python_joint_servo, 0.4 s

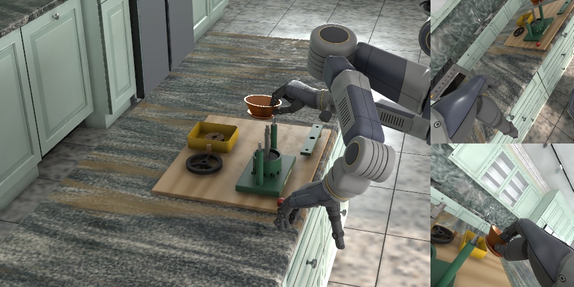R joints 19 -14 5 111 8 -14 -6, 485 -366 1029, 68 -26 -69, 64 -26 72, 0, tips 21 43 124, 23 55 126, 7 52 124, -10 41 57, -22 42 51. L joints -21 100 102 122 -66 -101 -135, 369 290 1084, 0 0 -100, -82 57 0, 96, tips 15 12 123, 21 -105 124, 4 -106 125, -13 -107 122, -28 -104 102. Torso joints 697. Base. Camera 384 1392 1865, 14 -87 -47, -99 -14 -3
right.servo_j([0.329, -0.242, 0.084, 1.946, 0.135, -0.248, -0.102])
right.gripper.move(0.000)
right.move_thumb(0.021, 0.043, 0.124)
right.move_index(0.023, 0.055, 0.126)
right.move_middle(0.007, 0.052, 0.124)
right.move_ring(-0.010, 0.041, 0.057)
right.move_little(-0.022, 0.042, 0.051)
left.servo_j([-0.372, 1.744, 1.782, 2.125, -1.154, -1.759, -2.360])
left.gripper.move(0.096)
left.move_thumb(0.015, 0.012, 0.123)
left.move_index(0.021, -0.105, 0.124)
left.move_middle(0.004, -0.106, 0.125)
left.move_ring(-0.013, -0.107, 0.122)
left.move_little(-0.028, -0.104, 0.102)
torso.move(0.697)
base.move(0.000, 0.000, 0.000)

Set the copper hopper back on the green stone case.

right.servo_j([0.199, -0.375, 0.054, 2.161, 0.190, -0.274, -0.153])
right.move_thumb(0.020, 0.085, 0.096)
right.move_index(0.017, 0.029, 0.113)
right.move_middle(0.004, 0.035, 0.113)
right.move_ring(-0.011, 0.042, 0.056)
right.move_little(-0.021, 0.041, 0.052)
left.move_index(0.021, -0.106, 0.124)
